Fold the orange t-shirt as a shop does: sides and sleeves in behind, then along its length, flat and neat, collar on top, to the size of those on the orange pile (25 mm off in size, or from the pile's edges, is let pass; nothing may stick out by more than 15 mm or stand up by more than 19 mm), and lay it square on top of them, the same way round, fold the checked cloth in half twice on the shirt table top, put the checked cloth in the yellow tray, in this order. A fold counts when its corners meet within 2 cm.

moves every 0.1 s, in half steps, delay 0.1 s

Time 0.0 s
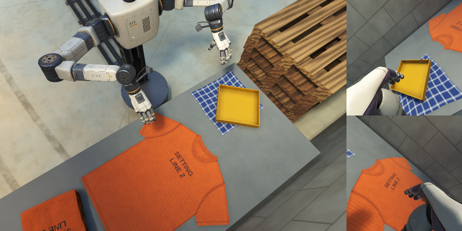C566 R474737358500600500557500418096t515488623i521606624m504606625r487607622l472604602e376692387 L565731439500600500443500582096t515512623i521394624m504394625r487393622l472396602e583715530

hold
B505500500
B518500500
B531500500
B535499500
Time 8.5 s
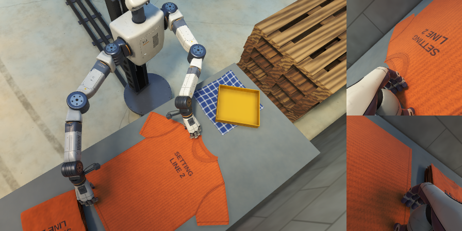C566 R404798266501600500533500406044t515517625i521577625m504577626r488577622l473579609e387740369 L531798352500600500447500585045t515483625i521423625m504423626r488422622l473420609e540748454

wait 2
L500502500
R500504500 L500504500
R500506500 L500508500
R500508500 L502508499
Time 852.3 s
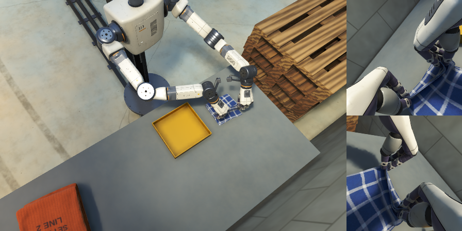C566 R577788380501600500586499449000t516542625i522554627m503550627r487547622l473549609e472741386 L606785390500600499490501600000t514464625i517451625m504450626r487453622l473451610e568748485

hold
hold
hold
R498496504 L498496504
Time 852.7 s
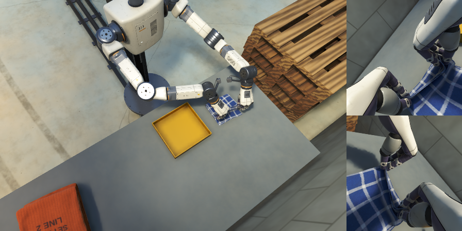C566 R577789379501600500586499449000t516542625i522554627m503550627r487547622l473549609e472740386 L606786390500600500490500600000t514464625i517451625m504450626r487453622l473451610e568748485

R493492509 L495490508
R491484512 L494482513497500499500
R489478516497500499500 L491476519
R485474523496500498500 L486470524496498500500
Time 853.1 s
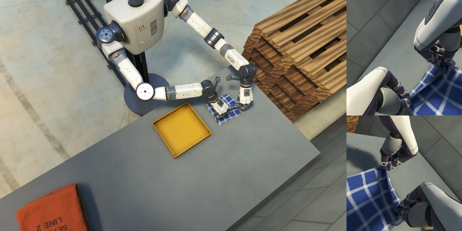C566 R576786381501600499586499448000t516542625i522554627m503550627r487547622l473549609e471740385 L605783391500600499490501600000t514464625i517451625m504450626r487453622l473451610e569749487

R482472529498500497500 L484466528496498500500
R479470531498498497500 L483466531496498500500
R479470531 L482466532496498500500
R479470531498498497500 L480468533496498500500
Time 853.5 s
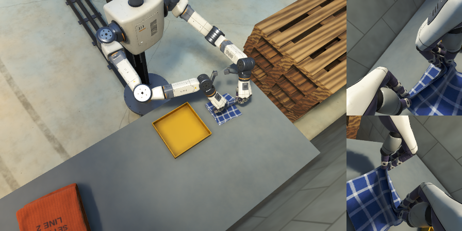C566 R572780387504600497586495449000t516542625i522554627m503550627r487547622l473549609e468740383 L602777397501600496489504599000t514464625i517451625m504450626r487453622l473451610e571752494

R480472533 L481468535496500500500
R477476537498498497500 L479472536496500500500
R476480538498498497500 L477476537496498500500
R474484539498498497500 L477482539495498499500
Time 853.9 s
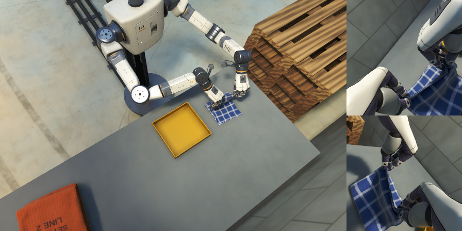C566 R568775394507600496586492450000t516542625i522554627m503550627r487547622l473549609e465740381 L597771403501600492488508599000t514464625i517451625m504450626r487453622l473451610e573754502

R475486540498498497500e491498493 L478484541495500499500
R475490540498500497500e491498493 L476488542496500500500
R477492539498500497500 L476492542497500502500
R477496537 L478496538497500502500
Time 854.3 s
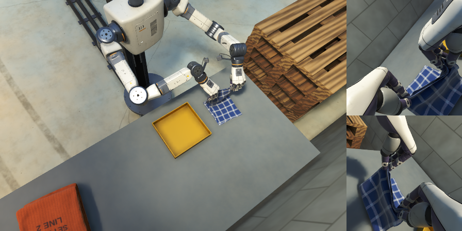C566 R563772402510599494586488450000t516542625i522554627m503550627r487547622l473549609e463740379 L592768411502599488488512599000t514464625i517451625m504450626r487453622l473451610e573758512

R481498530499500498500 L482498532
R485500523 L485500523497500499500
R489502516 L491498517
L494500510
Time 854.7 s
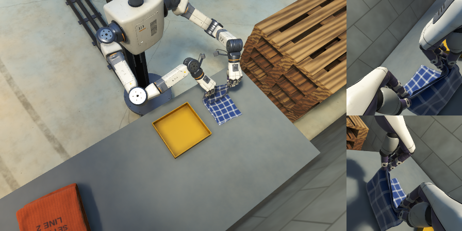C566 R559772407511599493586487450000t516542625i522554627m503550627r487547622l473549609e462741379 L589767417502599486487514598000t514464625i517451625m504450626r487453622l473451610e573760519

R499500503
hold
hold
hold
R502500496 L501500495
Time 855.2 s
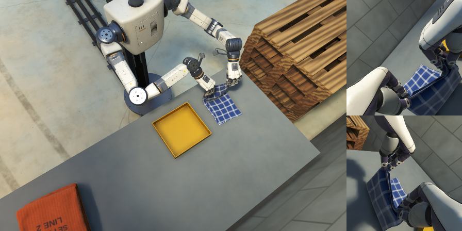C566 R559772408511599494586487451000t516542625i522554627m503550627r487547622l473549609e462742380 L588767418502599486487514598000t514464625i517451625m504450626r487453622l473451610e573760520

R504502491 L506500490
R507504484 L510502482503500501500
R511506479 L512502477
R515508475501500502500 L516504472503502501500
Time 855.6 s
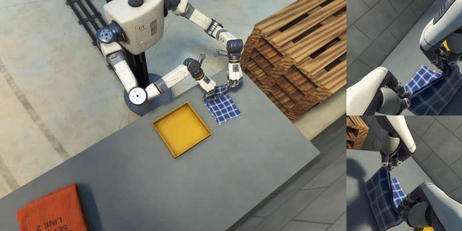C566 R560772406511599493586487451000t516542625i522554627m503550627r487547622l473549609e462742379 L590768416502599487487513598000t514464625i517451625m504450626r487453622l473451610e573760518

R518510471 L518504468503502501500
R517510469501500502500 L519508465
R517510469501502502500 L519508465503500501500
R517512469501502502500 L519510465504502500500
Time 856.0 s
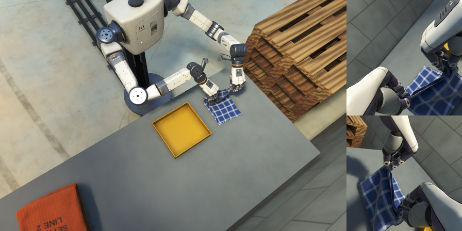C566 R563774400509599494586489450000t516542625i522554627m503550627r487547622l473549609e462742380 L593769409501599489488511599000t514464625i517451625m504450626r487453622l473451610e573758511

R518514468501502502500 L519510465
R517516469502502503500e505494501 L518514468502502499500
R517518469e508492502 L518516468502500499500
R516518472501502502500 L518520471504500500500
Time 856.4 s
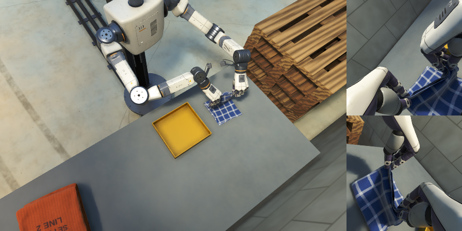C566 R567777394507600495586491449000t516542625i522554627m503550627r487547622l473549609e464741380 L597771402500600491490509599000t514464625i517451625m504450626r487453622l473451610e573755504

R516522472502502503500 L518522471504502500500
R516524472502502503500 L519524473504502500500
R516524472502502503500 L517522474
R516524472502502503500 L516526476504502500500
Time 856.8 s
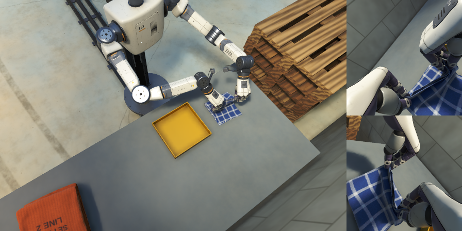C566 R571781389505600497585494448000t516542625i522554627m503550627r487547622l473549609e466741382 L601776397500600495491505599000t514464625i517451625m504450626r487453622l473451610e571753497

R515526475502500503500 L515526477
R515526475502500503500 L515528477504502500500
R513528474502502503500 L514530480504500500500
R512524477500502504500 L510526482504500500500
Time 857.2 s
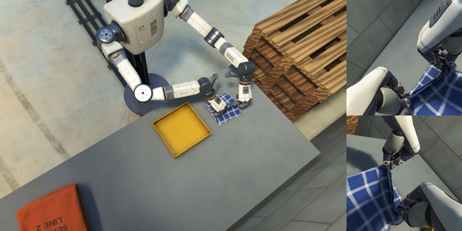C566 R574786383503600498585497447000t516542625i522554627m503550627r487547622l473549609e468742384 L603782392499600498492502600000t514464625i517451625m504450626r487453622l473451610e570751490

R509522481502500503500 L508524486
R506516487 L507516489502500499500
R504512491501500502500 L506512494502500499500
L502506496
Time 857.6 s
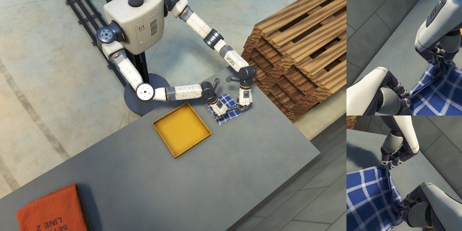C566 R575791380501600500585499447000t516542625i522554627m503550627r487547622l473549609e471742386 L605786389499600500492500600000t514464625i517451625m504450626r487453622l473451610e568749485

R501502497 L502504499
hold
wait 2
R501502497 L502502499
R501504495 L503504498
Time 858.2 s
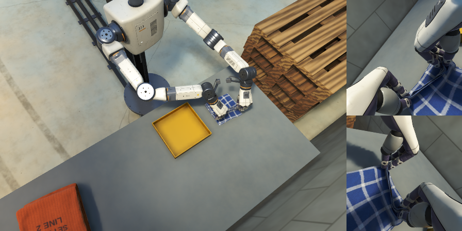C566 R576791380500600500585500447000t516542625i522554627m503550627r487547622l473549609e472742387 L605787389500600500492500600000t514464625i517451625m504450626r487453622l473451610e568749485

R502506492501502502500 L504508495502502499500
R504510491 L505512492
R506512487502502503500 L505516492
R506514487502502503500 L505518492502502499500
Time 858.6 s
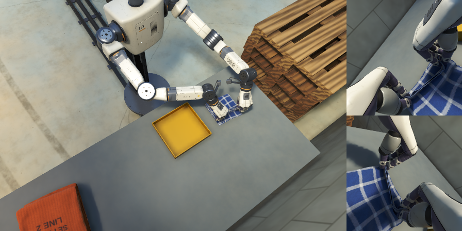C566 R577792378499600500584501446000t516542625i522554627m503550627r487547622l473549609e472742387 L606789388500600501493499600000t514464625i517451625m504450626r487453622l473451610e567748483

R506512487502502503500 L505520492
R505512488502502503500 L505520492503502501500
R506510490 L504520495503500501500
R505510492501500502500 L504514495503500501500
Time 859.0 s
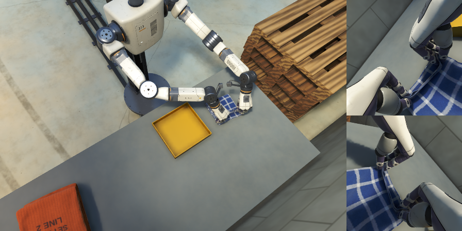C566 R578795375497600502583504445000t516542625i522554627m503550627r487547622l473549609e475742390 L607793387500600502494498600000t514464625i517451625m504450626r487453622l473451610e566747479

R501506495501500502500 L503512498
R501504497501500502500 L501508497502500499500
R501502497
L502502499
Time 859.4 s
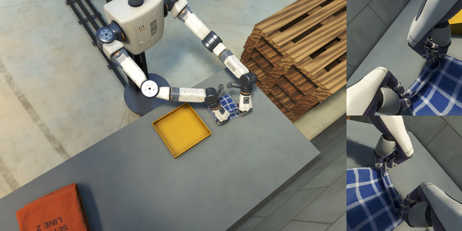C566 R578796375496600503583505445000t516542625i522554627m503550627r487547622l473549609e477742391 L607795386500600503494497600000t514464625i517451625m504450626r487453622l473451610e565745477

hold
hold
hold
R503500494498500497500t501519492i498488495m501494496r500503500l499502500 L504498495495500499500t503479492i503511496m500505497r500498500l499498500
R507498489493500492500t500503497i499501499m501506499r499511501l497510501 L508496490490500499500t502494497i503498500m500494499r499489501l497489501
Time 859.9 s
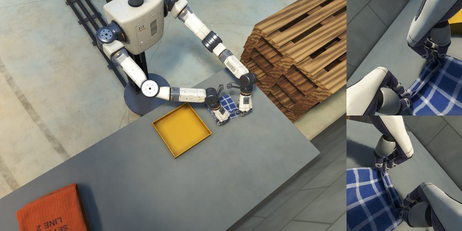C566 R578796374496600503583505445000t516542625i522554627m503550627r487547622l473549609e477741391 L607795386500600503494497600000t514464625i517451625m504450626r487453622l473451610e564745477

R510496485491500489500t500484499i499515499m501519499r499520501l498521501 L512496486486500499500t501511499i502479502m500484500r499479502l498476501
R510496485492498486500t500477500i499519499m501521499r500521500l500522500 L511496484486500499500t499517499i500478501m500480500r500479500l500475500
R509498483492500486500t500475500i500519499m501518499 L511498484485500497500t500520500i500476498m500485499r501481500l502484499
R509498483493500488500t500487500i500510500m500510500r501509499l501508499 L511498487485500497500t500511500i501488498m500489499r501490498l502493498
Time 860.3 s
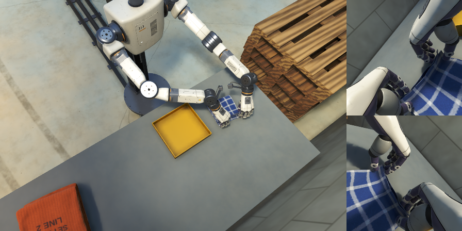C566 R581795371504600497583495445027t515527624i521569626m504568625r487567622l471570610e475742390 L610795383501600494494506600026t515474624i520433627m504434626r487433623l471428610e564745477

R508496486493500488500t500496500i500503500m500504500r501506499l501505499 L512498488486500499500l501497499
R506494487491500489500 L513494490484500500500i501500500
R500488488490498487500i500499500e481500483 L512486493484500500500i500501500
R494478490492496486500r500501500 L510478501486500499500
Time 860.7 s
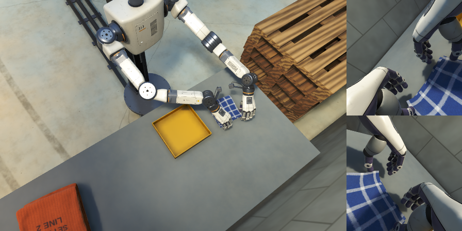C566 R582795368512599491583485446041t515519624i521575625m504574625r488574621l472576609e473744389 L612794380501599483494517598041t515481624i521425625m504426625r487425621l472423609e564746477

R484464493492496486500 L511466510486500499500
R476454498493494488500 L509458520486500499500
R465446500494494490500 L509452532487500498500
R456444500495496491500 L507456540488500500500
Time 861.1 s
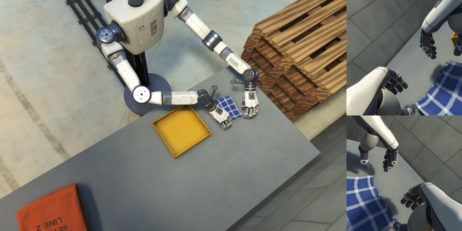C566 R579787366522597487583474450040t515519625i521575625m504574625r488575621l472577609e466744383 L614786382502596473494527596041t515481624i521426625m504426625r487425621l472423609e566749482

R455456503496498493500 L505466539491500501500
R461470505 L503476533e515514542
R476486503499498498500e475494485 L500488519e511504526
hold
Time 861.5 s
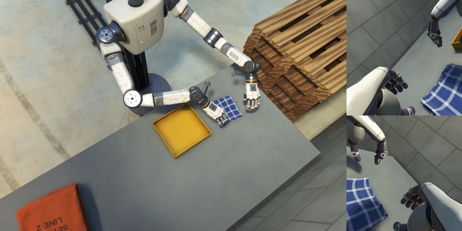C566 R571778367526595484582469452040t515519625i521575625m504574625r488575621l472577609e456743377 L615779389503595468494532595041t515481624i521426625m504426625r487425621l472423609e569754493

R500500500500500500500 L500500500498502501500
hold
L500500500500500500500
R500502504501502502500 L500500500
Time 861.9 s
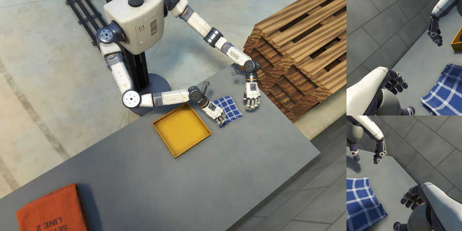C566 R570778367526595484582469452040t515519625i521575625m504574625r488575621l472577609e454743376 L615779390502595468495532594041t515481624i521426625m504426625r487425621l472423609e570754494

R500504512503504501500
R500508523505508501500
R498512536506512503500
R498518548509518507500
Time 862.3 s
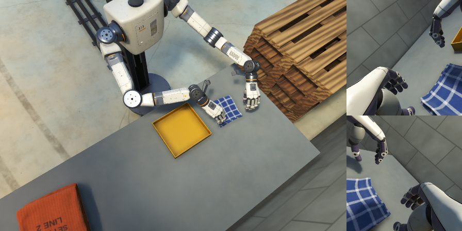C566 R570779370525596486580471448040t515519625i521575625m504574625r488575621l472577609e455743377 L615779390502595468494532595041t515481624i521426625m504426625r487425621l472423609e570754494

R497522558511522507500
R498522564513524506500
R498522567513524506500
R496522568514524508500e533514529
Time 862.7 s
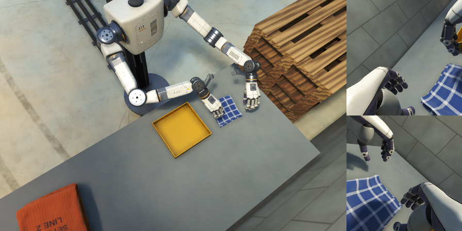C566 R569784382519598490572479434040t515519625i521575625m504574625r488575621l472577609e460747381 L615779390502595468494532595041t515481624i521426625m504426625r487425621l472423609e570754494

R496522565514524508500e536510530
R496524565511524507500
R496530565511522507500
R498532555511518507500
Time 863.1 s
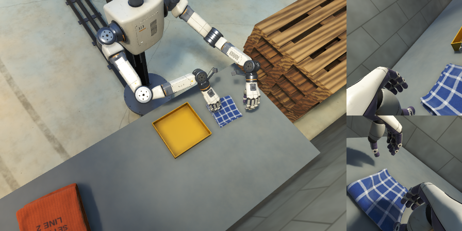C566 R568789396513599496561489421040t515519625i521575626m504574625r488575621l472577609e467751388 L615779390502595468494532595041t515481624i521426625m504426625r487425621l472423609e570754494

R497536541510514506500
R496534525508510505500
R497530511
R498520504
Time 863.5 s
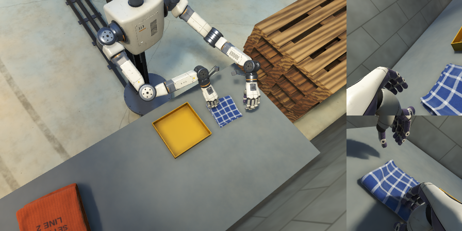C566 R567795404509600502553496416040t515519625i521575625m504574625r488575621l472577609e471755394 L615779390502595468494532595041t515481624i521426625m504426625r487425621l472423609e570754494

R498510504
R497502506
R496500509
R496500509
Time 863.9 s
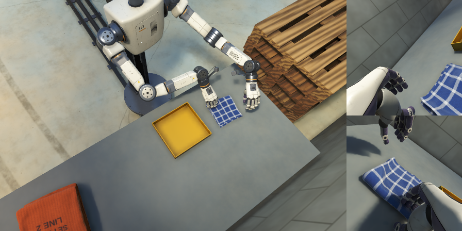C566 R567797405509600502553497416040t515519625i521575626m504574625r488575621l472577609e471756395 L615779390502595468494532595041t515481624i521426625m504426625r487425621l472423609e570754494

R498500508
R498500508
R496500509
hold
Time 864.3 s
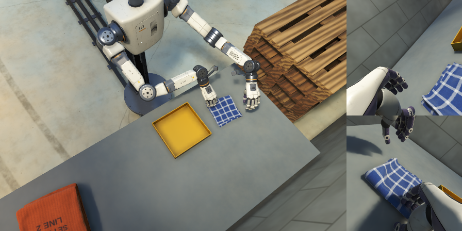C566 R566797406509600502553496416040t515519625i521575626m504574625r488575621l472577609e471757395 L615779390502595468494532595041t515481624i521426625m504426625r487425621l472423609e570754494

R498500504
hold
hold
hold
R502500496
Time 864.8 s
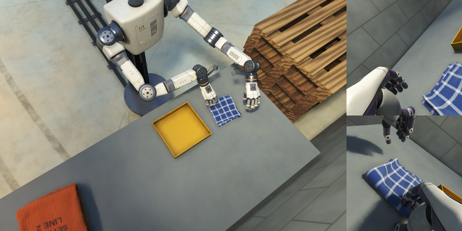C566 R566797407509600502554496416040t515519625i521575626m504574625r488575621l472577609e471757395 L615779390502595468494532595041t515481624i521426625m504426625r487425621l472423609e570754494

R503500494
R505500492
R503500494
hold
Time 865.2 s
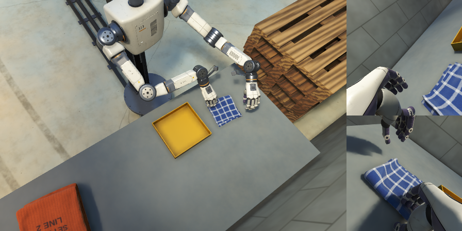C566 R566797406509600502553497416040t515519625i521575625m504574625r488575621l472577609e471757395 L615779390502595468494532595041t515481624i521426625m504426625r487425621l472423609e570754494

R501500497
hold
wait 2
R502490499
R501480497500498500500e502486492
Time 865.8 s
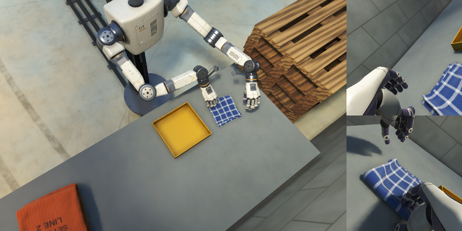C566 R567797406509600502554497416040t515519625i521575625m504574625r488575621l472577609e471757395 L615779390502595468494532595041t515481624i521426625m504426625r487425621l472423609e570754494

R501472490498492497500e496482481
R499470482494486494500
R497470476490480492500
R499470470488474491500
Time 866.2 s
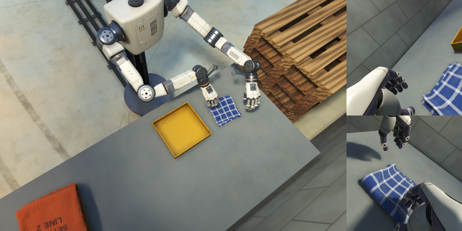C566 R567792403512599500559493420040t515519625i521575626m504574625r488575621l472577609e470754392 L615780390502595468494532595041t515481624i521426625m504426625r487425621l472423609e570754494

R498474469488472491500
R497478467488472491500
R497482467487472489500
R497486467487472489500
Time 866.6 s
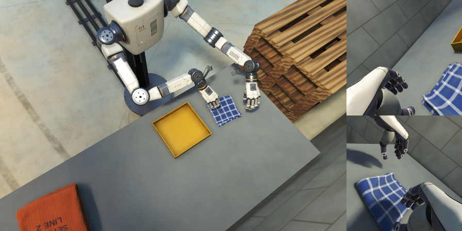C566 R567787396519598494573482434040t515519625i521575626m504574625r488575621l472577609e463752385 L615779390502595468494532595041t515481624i521426625m504426625r487425621l472423609e570754494

R499490466488472488500
R499490466490472487500
R499492463490472487500e456488473
R501494462491472485500e459486473
